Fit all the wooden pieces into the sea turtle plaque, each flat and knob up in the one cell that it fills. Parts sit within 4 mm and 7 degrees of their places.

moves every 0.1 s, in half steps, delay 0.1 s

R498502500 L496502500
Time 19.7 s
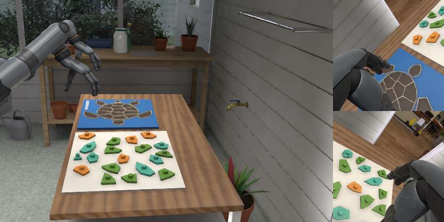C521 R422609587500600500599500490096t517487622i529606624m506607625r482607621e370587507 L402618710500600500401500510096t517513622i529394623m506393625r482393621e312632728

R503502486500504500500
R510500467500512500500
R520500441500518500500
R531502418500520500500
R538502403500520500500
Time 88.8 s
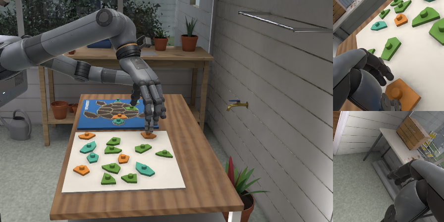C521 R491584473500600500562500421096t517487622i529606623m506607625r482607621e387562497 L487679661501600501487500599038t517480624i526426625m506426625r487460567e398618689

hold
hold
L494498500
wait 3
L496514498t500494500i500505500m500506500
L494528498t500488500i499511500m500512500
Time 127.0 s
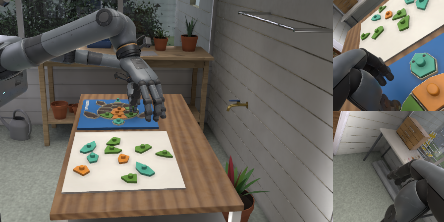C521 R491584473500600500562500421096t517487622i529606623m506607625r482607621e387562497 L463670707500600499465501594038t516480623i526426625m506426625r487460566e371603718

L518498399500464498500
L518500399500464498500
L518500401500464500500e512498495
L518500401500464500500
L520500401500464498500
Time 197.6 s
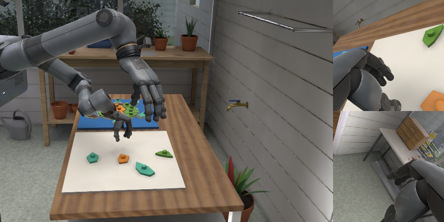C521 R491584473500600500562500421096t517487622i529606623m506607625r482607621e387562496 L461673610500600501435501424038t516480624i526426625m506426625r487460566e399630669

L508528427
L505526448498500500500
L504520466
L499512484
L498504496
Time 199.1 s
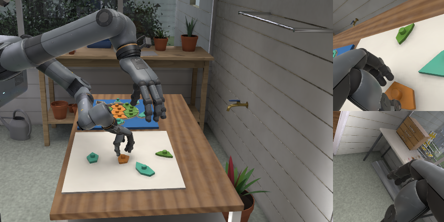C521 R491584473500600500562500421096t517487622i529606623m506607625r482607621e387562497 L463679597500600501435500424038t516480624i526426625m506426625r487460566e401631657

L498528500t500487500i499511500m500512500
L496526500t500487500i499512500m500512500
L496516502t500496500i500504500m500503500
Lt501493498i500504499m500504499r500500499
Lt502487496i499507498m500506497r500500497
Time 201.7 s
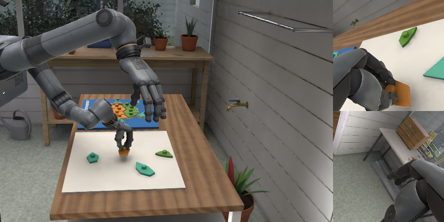C521 R491584473500600500562500421096t517487622i529606623m506607625r482607621e387562496 L463674600500600501431500427011t516466623i525438625m506439624r487458557e384646649

L484482591500526500500
L482490603500528500500e460516591
L481496609500528500500e452510593
L481500609500528500500e448498599
L481502609502528498500e446488598
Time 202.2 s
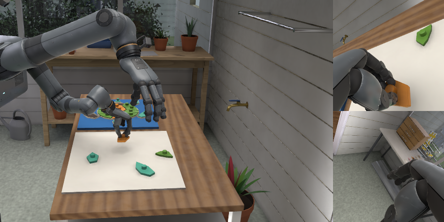C521 R491584473500600500562500421096t517487622i529606623m506607625r482607621e387562497 L458671626500600501415500447011t516466623i525438625m506439624r487458557e371649676

L483504611502528498500e444480594
L481502611500526500500e441472588
L481502609500526500500
L481502609502528500500
L481502609502528500500
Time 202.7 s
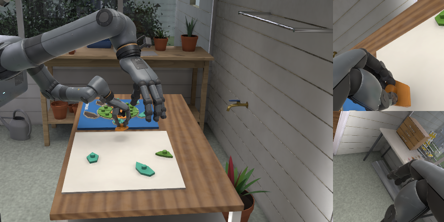C521 R491584473500600500562500421096t517487622i529606623m506607625r482607621e387562497 L454671653501600501405501469011t516466623i525438625m506439624r487458557e355644696

L481502609500528500500
L481502609500528500500
L481502609500526498500e455440549
L479502610500526498500e463438542
L479502610502528500500
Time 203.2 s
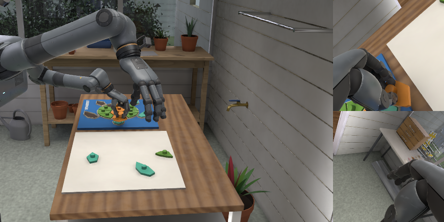C521 R491584473500600500562500421096t517487622i529606623m506607625r482607621e387562497 L448671686501600501400501498011t516466623i525438625m506439624r487458557e333625714

L481502609502528500500
L481504609500528500500
L479504610500528500500
L481502609500528500500e515466515
L481502607500530500500e527486508
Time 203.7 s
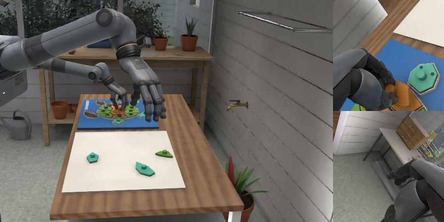C521 R491584473500600500562500421096t517487622i529606623m506607625r482607621e387562497 L443671717502600501403502524011t516466623i525438625m506439624r487458557e328611721

L481502607500530500500
L481502607500530500500
L481502607500530500500
L481502607500528500500
L482502603500526500500
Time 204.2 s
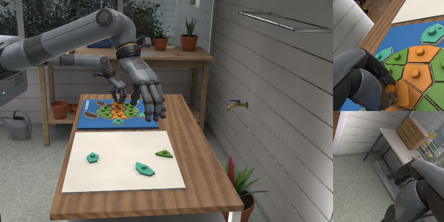C521 R491584473500600500562500421096t517487622i529606623m506607625r482607621e387562497 L439671747503600500413503549011t516466623i525438625m506439624r487458557e339612721

L483508587502522500500
L486516567502516502500
L490526541502508502500
L493526520
L492518506
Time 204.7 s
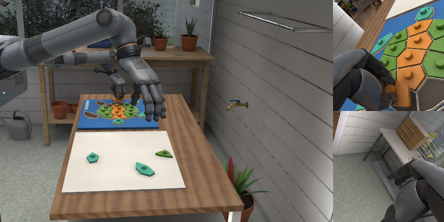C521 R491584473500600500562500421096t517487622i529606623m506607625r482607621e387562497 L436675766503600499421503561011t516466623i525438625m506439624r487458557e358611719

L494506498500500500500
hold
hold
hold
Lt502483495i499511496r500499500
L496500496
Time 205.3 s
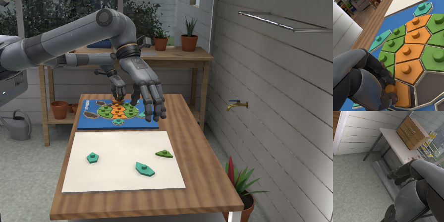C521 R491584473500600500562500421096t517487622i529606623m506607625r482607621e387562497 L435676767503600499421503561011t516466623i525438625m506439624r486458557e359611719

L496500494
hold
hold
hold
L496508496
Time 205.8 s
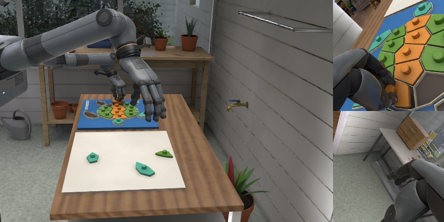C521 R491584473500600500562500421096t517487622i529606623m506607625r482607621e387562497 L435677766503600499421503561011t516467624i525439625m506439624r486457557e358612719

L496516494500498500500
L498518494
L498514496
L496512496
L496510496
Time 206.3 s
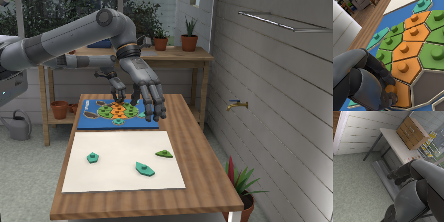C521 R491584473500600500562500421096t517487622i529606623m506607625r482607621e387562497 L435680766503600499420503560011t516467624i525439625m506439624r486457557e359613718

hold
L496506496
hold
hold
L496504498t501491497i500505498m500504498
Lt501500500i500501500m500501500
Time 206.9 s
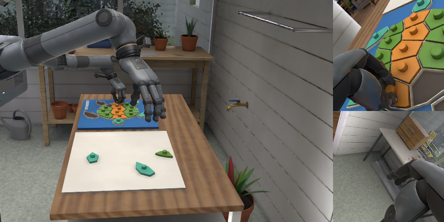C521 R491584473500600500562500421096t517487622i529606623m506607625r482607621e387562497 L435681766503600500420502560011t516467624i525439625m506439624r486457557e360613718

Lt500501500i500499500m500499500
L496502496t500502500i500499500m500498500
Lt500502500i500498500m500498500
L496500498t500503500i500498500m500497500
L496488498t500510500i501492500m500492500r500501504
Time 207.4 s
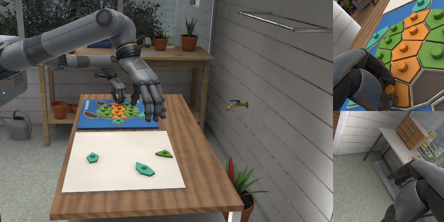C521 R491584473500600500562500421096t517487622i529606623m506607625r482607621e387562497 L435681766503600499420503560017t516469623i525436625m506436625r486457557e360613718

L496474496500498500500t501515500i501490500m500490500r500501505
L499464486500494500500t501510500r500501505
L506462472500490500500t500503500r500501505
L515466453500486500500i500499500r500501504e455492511
L524474434500482500500t500499500r500501503
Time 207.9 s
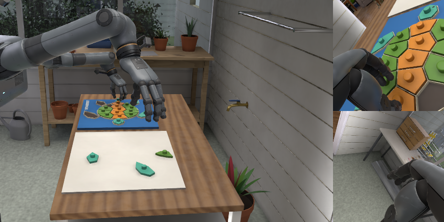C521 R491584473500600500562500421096t517487622i529606623m506607625r482607621e387562497 L438672760502600500416502555039t517481624i526426625m506426625r487459565e349611721

L533486418500480500500r500501502
L538494407500480498500
L538498401500480498500
L538500401500478500500
L540500403500478500500e514492501
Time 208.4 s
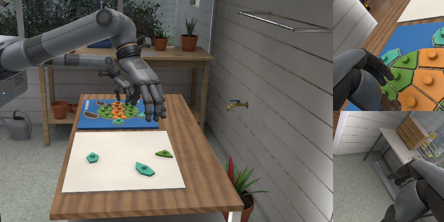C521 R491584473500600500562500421096t517487622i529606623m506607625r482607621e387562497 L449670736502600501407501538038t517481624i526426625m506426625r487460566e340610722

L540500405498480498500e524494501
L540498405498480498500e530506496
L538500405500478500500
L540498405500478500500
L540498405500478500500
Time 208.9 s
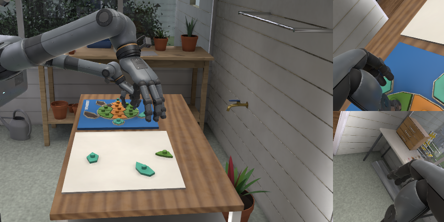C521 R491584473500600500562500421096t517487622i529606623m506607625r482607621e387562497 L461670710501600501402501519038t517481624i526426625m506426625r487460566e346612721

L540498407500478498500
L538500407500480498500
L538500405500480500500
L540498405500478500500
L540498407500478498500
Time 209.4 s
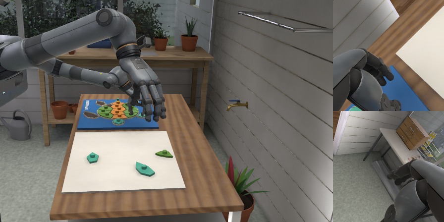C521 R491584473500600500562500421096t517487622i529606623m506607625r482607621e387562496 L473670685501600501400501499038t517481624i526426625m506426625r487460566e360624712

L540500407500480498500
L540500405498480500500
L538500405498480500500
L538500407500480500500
L538500407500480500500
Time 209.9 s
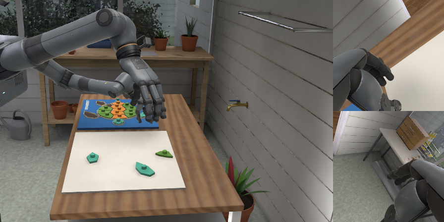C521 R491584473500600500562500421096t517487622i529606623m506607625r482607621e387562496 L485670659500600501402500480038t517481624i526426625m506426625r487460566e378633695

L540500405500480500500
L540500405500480500500
L538500405500480500500
L538504405500480500500
L538514405500480498500
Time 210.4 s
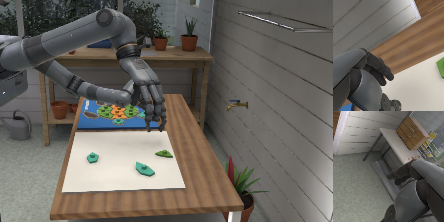C521 R491584473500600500562500421096t517487622i529606623m506607625r482607621e387562496 L497671634499600501408500461038t517481624i526426625m506426625r487460566e396633671

L538526407500480498500
L533530418500484500500
L526530432500488500500
L517526451500492498500
L508520469500496498500
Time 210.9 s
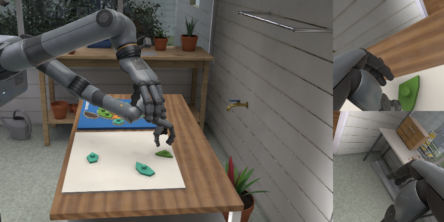C521 R491584473500600500562500421096t517487622i529606623m506607625r482607621e387562496 L506677614499600501414500449038t517481624i526426625m506426625r487460566e404627649

L501512488
hold
hold
L494502502
hold
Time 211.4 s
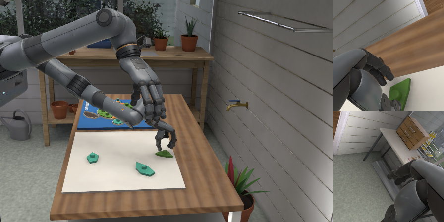C521 R491584473500600500562500421096t517487622i529606623m506607625r482607621e387562496 L508679611500600501415501448038t517481624i526426625m506426625r487460566e405624643

L494502500t500497500i500504500m500503500
L494514502t500492500i499509500m500509500
L492526504t500488500i499513500m500512500
L492524502t500489500i499512500m500512500
L492514500t500491500i499507500m500506500
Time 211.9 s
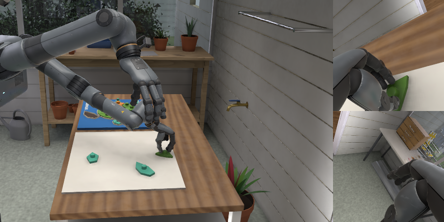C521 R491584473500600500562500421096t517487622i529606623m506607625r482607621e387562496 L508683612500600501415500448016t517470624i525438625m506438625r487460566e405625642

L494506500498500500500t500501500
Lt501494498i500505498m500503498r500500499
Lt502487495i499508497m500506497r500500497
L494502500t502481493i499510496m500508496
L492492500r500500497
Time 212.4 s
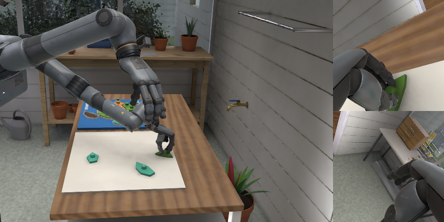C521 R491584473500600500562500421096t517487622i529606623m506607625r482607621e387562496 L508684612500600500415500448012t517469623i525440625m506440624r487460564e405625642

L494480502t502481494i499511497m500508497r500500497
L496466502i499511496r500500497
L494462500r500500497e512482501
L494474502
Lr500499497
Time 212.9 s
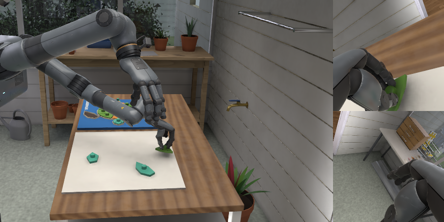C521 R491584473500600500562500421096t517487622i529606623m506607625r482607621e387562496 L508677611500600500415500448011t516468623i525441625m506440624r487460560e405625644

hold
hold
L494500500r500499499
hold
L491494509500506500500
L482482525500514500500
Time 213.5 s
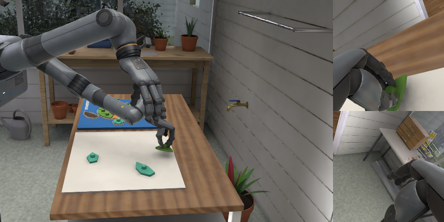C521 R491584473500600500562500421096t517487622i529606623m506607625r482607621e387562496 L507676612500600500414500449011t516468623i525441625m506440624r487458557e406624645

L471474548500522500500
L458474569500530500500
L449482585500534500500
L446492594500534500500
L444498596500534500500e446512606
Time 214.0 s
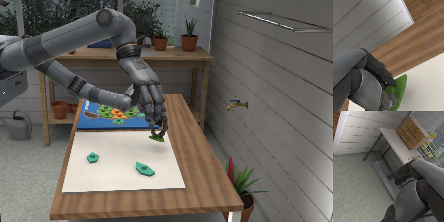C521 R491584473500600500562500421096t517487622i529606623m506607625r482607621e387562497 L498671628500600501404500472011t516468623i525441625m506440624r487458557e398632667

L442502596500534500500e442502602
L442502596500534500500e438492594
L444502598500534500500
L444502598500534500500
L442502596498534500500
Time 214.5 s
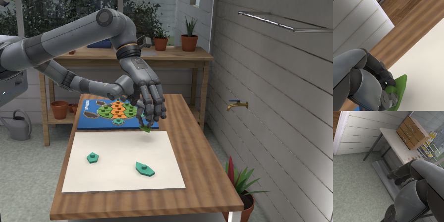C521 R491584473500600500562500421096t517487622i529606623m506607625r482607621e387562497 L481671656501600501400501507011t516468623i525441625m506440624r487458557e374631700

L442502596498534502500
L442504596500534502500
L444502596500532500500
L444502596500532500500
L442502594500534500500
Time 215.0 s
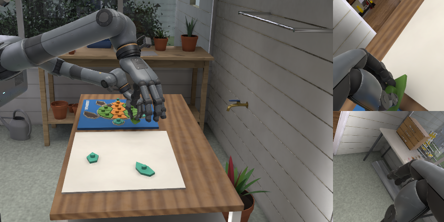C521 R491584473500600500562500421096t517487622i529606623m506607625r482607621e387562497 L466671682502600500407501538011t516468623i525441625m506440624r487458557e355616718

L442502596500534502500
L442502596500534502500
L442502594500534500500
L442502594498534500500
L442502596498534502500
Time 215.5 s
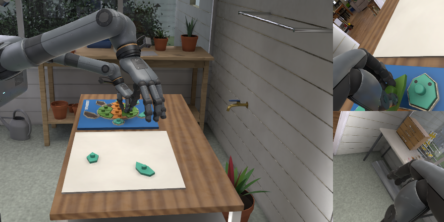C521 R491584473500600500562500421096t517487622i529606623m506607625r482607621e387562497 L451671708503600500424502565011t516468623i525441625m506440624r487458557e343605723

L440504596498534502500
L440504594500536502500
L440504594500536502500
L442504594498534502500t504481494r500499499
L442506594498534502500
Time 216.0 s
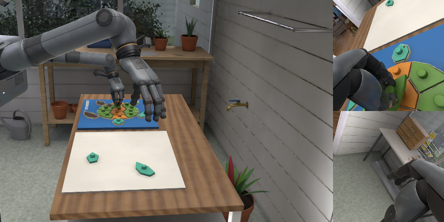C521 R491584473500600500562500421096t517487622i529606623m506607625r482607621e387562497 L435670734503600499448502586011t516468623i525441625m506440624r487458557e343607723

L442506594500534502500
L445512584500532502500
L452520569500524504500
L465528546500516504500
L478534525
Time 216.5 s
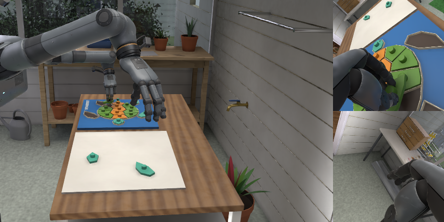C521 R491584473500600500562500421096t517487622i529606623m506607625r482607621e387562497 L423674755503600498471503596011t517468623i525440625m506440624r486457556e354608721

L487530509500504502500
L492516500500502502500
L494504496
hold
hold
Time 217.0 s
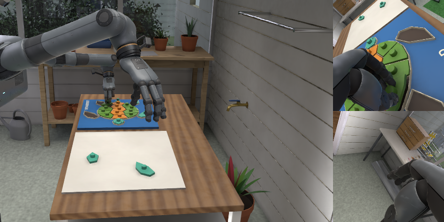C521 R491584473500600500562500421096t517487622i529606623m506607625r482607621e387562497 L421678757502600498472502596011t517468623i525440625m506440624r486457556e358609720

L498504496500504500500
L498510496500508500500t502482494
L498512496
L498512496
L496512496
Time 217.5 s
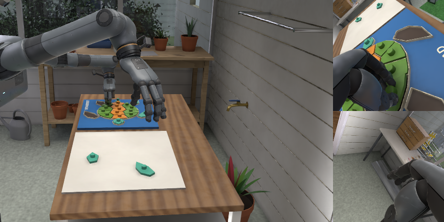C521 R491584473500600500562500421096t517487622i529606623m506607625r482607621e387562497 L422680757501600498476503597011t517468623i525440625m506440624r486457556e361610719

L496510496
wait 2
L496504496
hold
Lt501486496i499508497m500506497
L494502496t500495499i500503499m500502499
